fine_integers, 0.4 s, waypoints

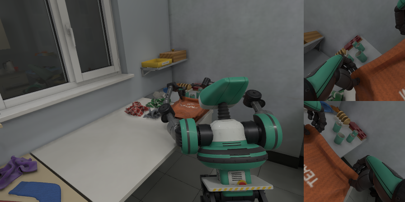R 735 -27 864, 7 -3 -100, 94 -32 7, 23, tips 15 28 124, 21 66 125, 4 65 125, -12 65 121, -28 65 109. L 858 150 864, 26 -16 -95, -79 53 -30, 23, tips 14 -28 124, 21 -65 125, 4 -66 125, -12 -65 122, -28 -66 109. Base. Camera -745 311 1442, 94 7 -35, 4 -99 -9
73536,-2736,86417,25028,17948,624,2285,1503,2758,12418,2112,6571,12504,397,6516,12503,-1208,6485,12125,-2793,6469,10933,85779,14983,86396,-13966,26086,-3922,2263,1432,-2792,12437,2132,-6512,12485,404,-6598,12509,-1229,-6475,12181,-2757,-6559,10915,0,0,0

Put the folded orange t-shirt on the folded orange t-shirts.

74340,-3351,86640,24972,17907,694,3828,1505,2064,12416,2112,7371,12504,410,7331,12519,-1228,7368,12160,-2782,7575,10932,86579,14366,86637,-13972,26068,-3927,3896,1475,-1958,12439,2139,-7343,12511,406,-7380,12492,-1229,-7375,12181,-2757,-7559,10915,7,15,-5
